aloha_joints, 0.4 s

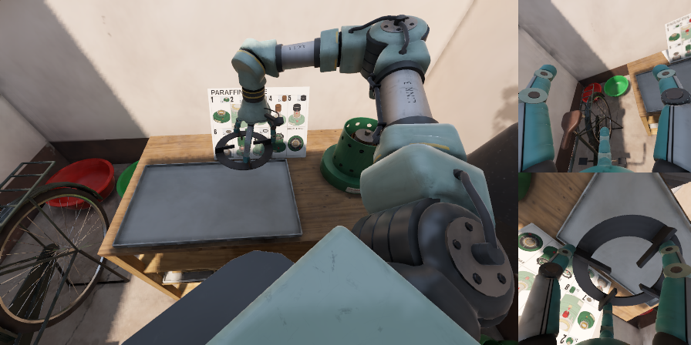R joints 112 55 -118 99 -109 95 124, 492 -355 1092, -1 -3 -100, 38 92 -3, 138, tips 0 -57 154, 72 49 145, -71 49 145. L joints 81 82 -39 130 -116 70 -75, 474 311 1394, 86 -38 -35, -39 -92 5, 142, tips 0 82 147, 71 -41 147, -71 -41 147. Torso joints 484. Base. Head -38 49. Camera 87 -48 1517, 52 -41 -75, -62 -78 0
[1.405, 1.426, -0.688, 2.265, -2.021, 1.224, -1.316, 1.00, 0.000, 0.082, 0.147, 0.071, -0.041, 0.147, -0.071, -0.041, 0.147, 1.950, 0.962, -2.064, 1.730, -1.904, 1.659, 2.165, 0.97, 0.000, -0.057, 0.154, 0.072, 0.049, 0.145, -0.071, 0.049, 0.145, 0.484, 0.000, 0.000, 0.000, -0.668, 0.850]

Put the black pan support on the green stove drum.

[1.405, 1.426, -0.689, 2.265, -2.023, 1.224, -1.316, 1.00, 0.000, 0.082, 0.147, 0.071, -0.041, 0.147, -0.071, -0.041, 0.147, 2.127, 1.193, -2.152, 1.752, -1.991, 1.826, 1.939, 0.86, 0.000, -0.037, 0.155, 0.070, 0.041, 0.146, -0.071, 0.041, 0.147, 0.483, 0.000, 0.000, 0.000, -0.667, 0.850]
